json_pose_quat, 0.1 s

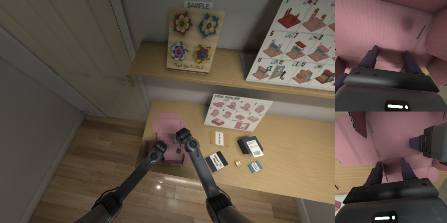R 402 -77 79, 1 7 -100, 3 100 7, 50. L 375 42 17, 17 -1 -98, 3 100 0, 70. Base. Head 0 63. Camera 223 0 945, 45 0 -89, 0 -100 0
{"right": {"position": [0.402, -0.077, 0.079], "rotation": [0.002, 0.014, 0.999, 0.036], "gripper": 0.050}, "left": {"position": [0.375, 0.042, 0.017], "rotation": [0.087, 0.017, 0.996, -0.002], "gripper": 0.070}, "base": [0.000, 0.000, 0.000], "head": [0.001, 1.101]}

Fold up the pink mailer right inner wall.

{"right": {"position": [0.383, -0.126, 0.070], "rotation": [0.000, 0.015, 0.999, 0.034]}, "left": {"position": [0.374, 0.043, 0.005], "rotation": [0.090, 0.015, 0.996, -0.001]}}
